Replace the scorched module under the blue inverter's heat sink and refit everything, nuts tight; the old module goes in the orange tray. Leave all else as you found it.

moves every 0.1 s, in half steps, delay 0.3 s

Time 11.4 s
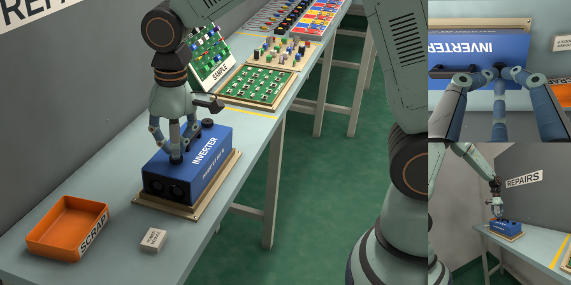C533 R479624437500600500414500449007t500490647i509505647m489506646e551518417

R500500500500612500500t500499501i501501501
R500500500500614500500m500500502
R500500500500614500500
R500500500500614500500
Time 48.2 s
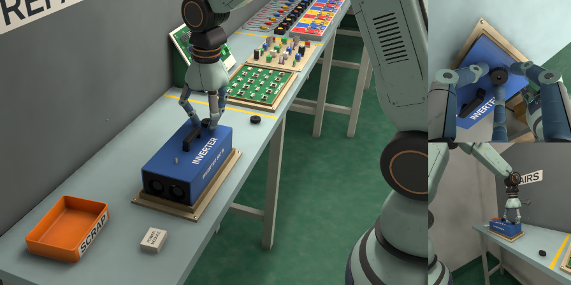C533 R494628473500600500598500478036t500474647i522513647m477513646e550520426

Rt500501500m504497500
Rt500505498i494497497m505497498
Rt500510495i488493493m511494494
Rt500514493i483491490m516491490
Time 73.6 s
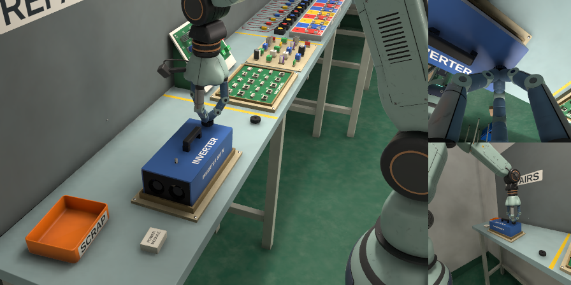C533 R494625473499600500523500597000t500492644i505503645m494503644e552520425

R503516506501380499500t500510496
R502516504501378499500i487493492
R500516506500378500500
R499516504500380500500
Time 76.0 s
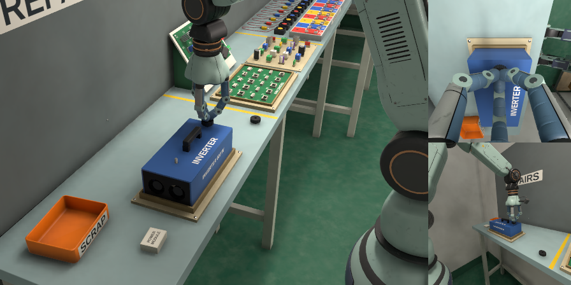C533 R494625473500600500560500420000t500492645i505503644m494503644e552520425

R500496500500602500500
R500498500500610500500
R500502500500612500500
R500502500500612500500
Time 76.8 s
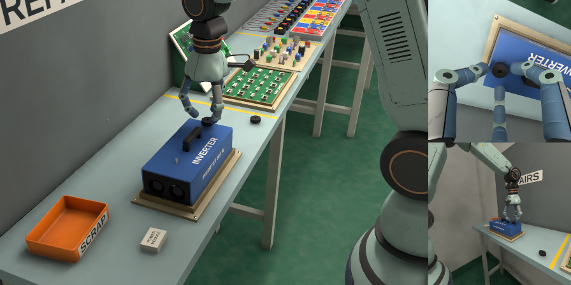C533 R494623473500600500437500422038t500473647i524513647m476514647e553519424

R500498500500610500500
R500500500500612500500
R500502500500612500500
R500502500500612500500
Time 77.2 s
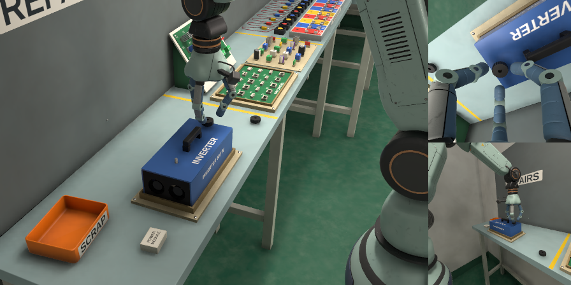C533 R494623473500600500400500496038t500473647i524513647m476514647e552519424

R500498500500612500500
R500500500501612499500
R500502500501614499500
R500500500500612500500
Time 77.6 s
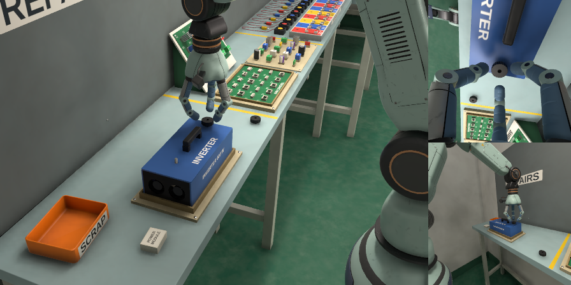C533 R494623473500600500431500572038t500473647i524513647m476514647e552519424

R500498500500612500500
R500500500500612500500
R500502500501612499500
R500500500501612499500
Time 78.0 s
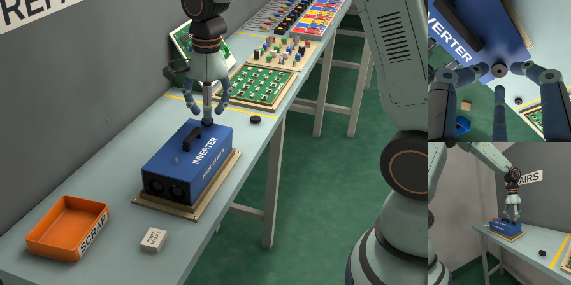C533 R494623473500600500508500600038t500473647i524513647m476514647e552519424

R500498500501612501500
R500500500501614501500
R501502499501610499500
R500502500501594499500
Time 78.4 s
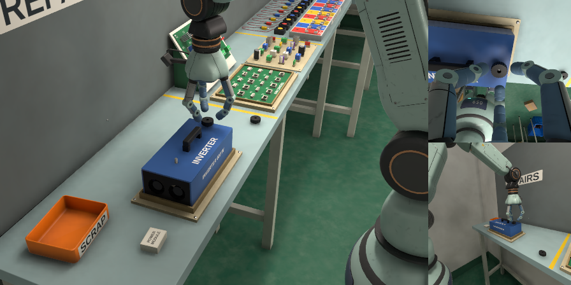C533 R494623473500600500580500560038t500473647i524513647m476514647e552519424

R500500500500572500500
R500508500500540500500
R500518500
R500520500
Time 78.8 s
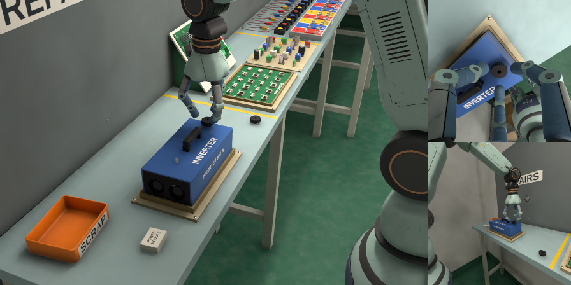C533 R494623473500600500599500489038t500473647i524513647m476514647e552519424

R500518500t500505500i495497500m505497500
Ri491495500m509495500
R500504500t500505500i495498500m504498500
Rt500505500i495498500m505497500
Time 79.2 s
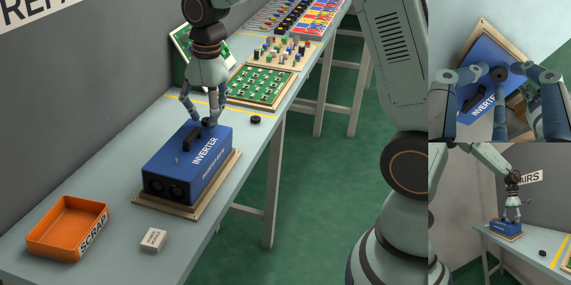C533 R494626473500600500597500477038t500473647i524513647m476514647e551520425

Rt500505500i499500500m501500500
Rt500504498i493496497m507496497
Rt500508495i487492493m513492493
Rt500512494i482489490m518489490
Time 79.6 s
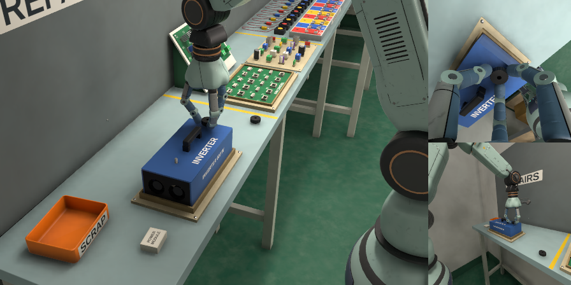C533 R494627473500600500597500478025t500479647i518510647m482510647e551520425

Ri484491491m516490491
Rm515491492
hold
hold
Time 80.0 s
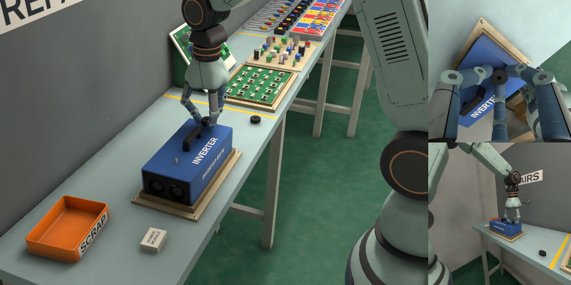C533 R494627473500600500597500478022t500480646i516509646m484509646e551520425

R500500500500474500500
R500500500500446500500
R500498500499422501500
R500498500499406501500
R500498500500398500500
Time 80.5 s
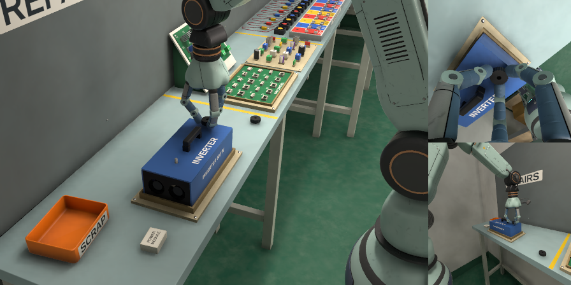C533 R494627473500600500599500485022t500480646i516509646m484509646e551520425

R500500500500398500500
R500500500500398500500
R500500500500398500500
R500498500499396499500
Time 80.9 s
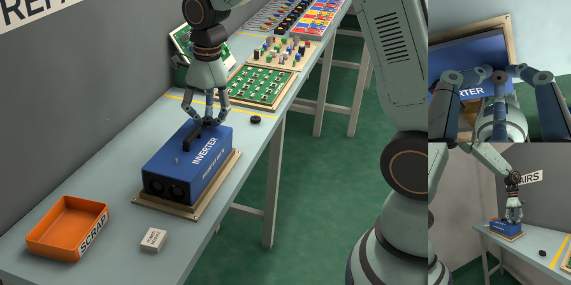C533 R494627473500600500587500550022t500480646i516509646m484509646e551520425

R500498500497396500500
R500500500499398501500
R500498500500398500500
R500498500500396500500
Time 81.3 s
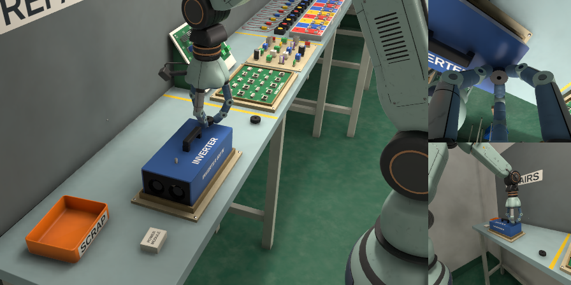C533 R494627473500600500528500596022t500480646i516509646m484509646e551520425

R500500500500400500500
R500500500500414500500
R501498499499434499500
R500498500499462499500
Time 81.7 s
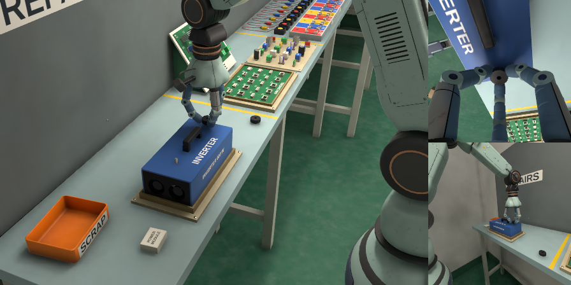C533 R494627473500600500453500588022t500480646i516509646m484509646e551520425

R500500500
hold
hold
R503484503
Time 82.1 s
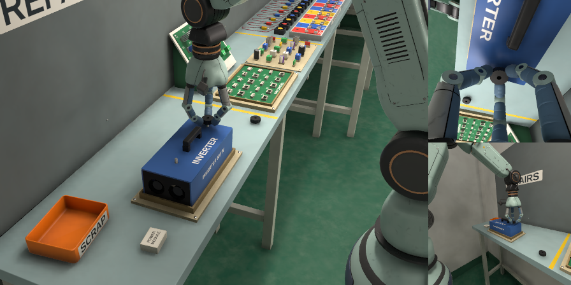C533 R494626473500600500416500555022t500480646i516509646m484509646e551520425

R507470507
R528470525
R551480548
R564492563
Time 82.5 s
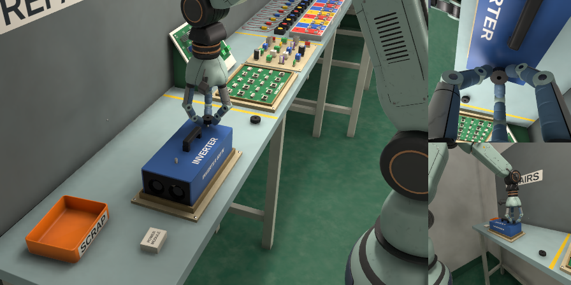C533 R494625473501600500416500554022t500480646i516509646m484509646e552520425

R568508565500500500500
R561534558
R549558547
R528580528
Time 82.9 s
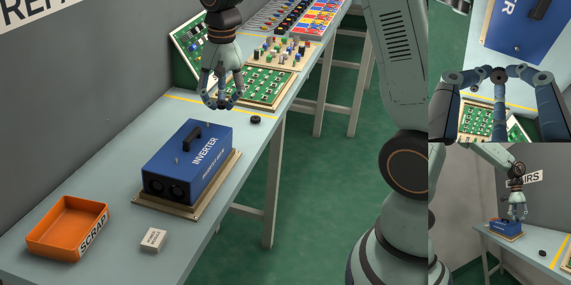C533 R504621483500600500416500554022t500480646i516509646m484509646e555518425

R510590509
R503580500
R501562499i484493492
R500542500
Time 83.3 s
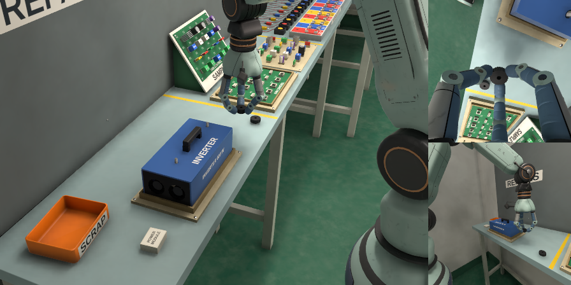C533 R514632493500600499416500554022t500480646i516509646m484509646e553521433

R500528500t500509496i488494494m511493494
R500516500t500503498i496498498m504498498
Rt500499500i501500500m499501500
Rt500497500i503501500m498502500
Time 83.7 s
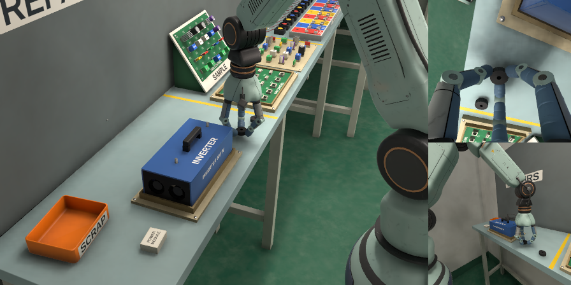C533 R515647493500600500416501554022t500480646i516509646m484509646e549526439

Rt500495500i504502500m496502500
hold
Rt500498500i503502500
Ri502502500m498501500
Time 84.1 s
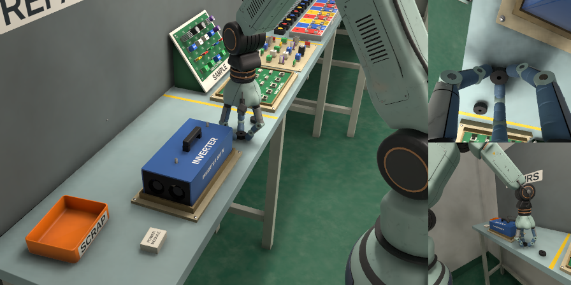C533 R515649493500600500416500554026t500478646i518510646m482511646e548526440

Ri502501500
R500496500t500499500
R500494500m499501500
hold
hold
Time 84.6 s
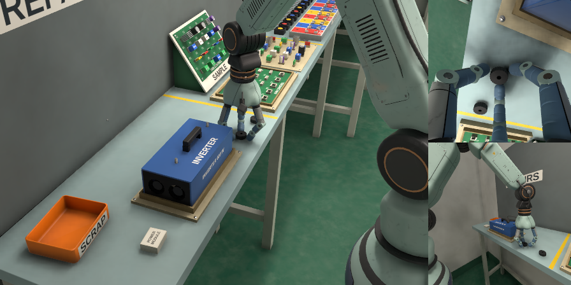C533 R515649493500600500416500554034t500475646i522512646m479512646e548526440

hold
R500482500
R500458500
R500432500
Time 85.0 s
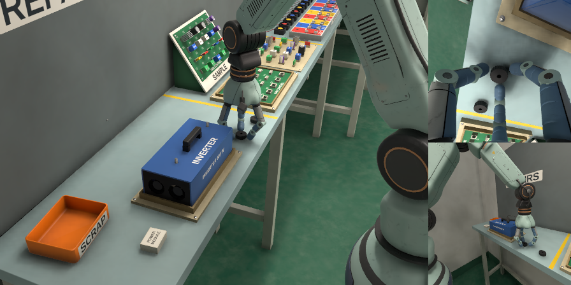C533 R515648493500600500416500554036t500474646i522512646m478513646e548526439

R499412499
R494402495
R488402486500498500500t500495500i505503500m495502500
R470422462500494500500
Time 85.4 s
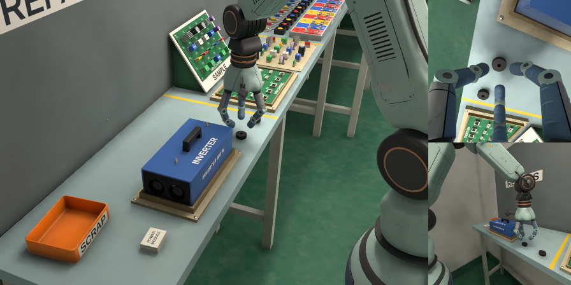C533 R515637493500600500416500554036t500474646i522512646m478513646e551523435

R453448439499492499500
R442476424499490499500
R438492417499490501500
R435500414499490501500
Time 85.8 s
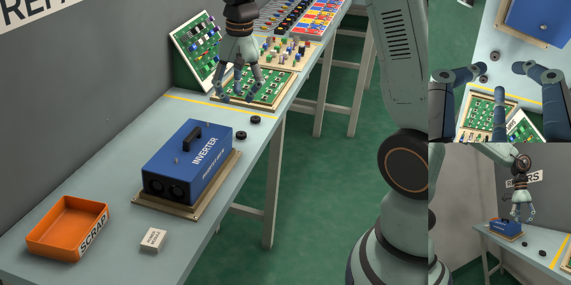C533 R510618487500600501415500552044t500470646i526515646m474515646e557518426

R435502414500490500500
R436504415500490500500
R439508421499490501500
R456524441499492501500
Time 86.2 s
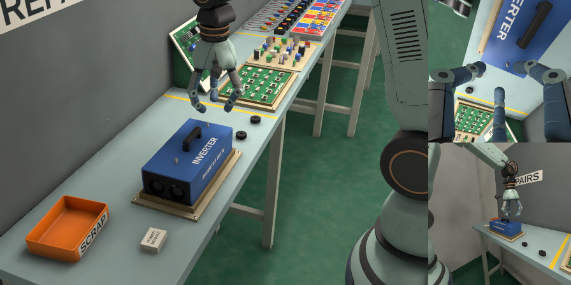C533 R496616469500600501411500546046t500469646i527515646m473515646e558516420

R474542466499494501500
R489542485
R497532497
R500516500
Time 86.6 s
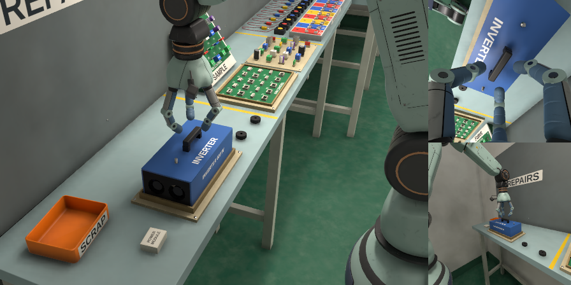C533 R485620454501600501408500540046t500469646i527515646m473515646e554517418

hold
hold
Rt500505500i495498500m505498500
Rt500511500i490495500m510495500
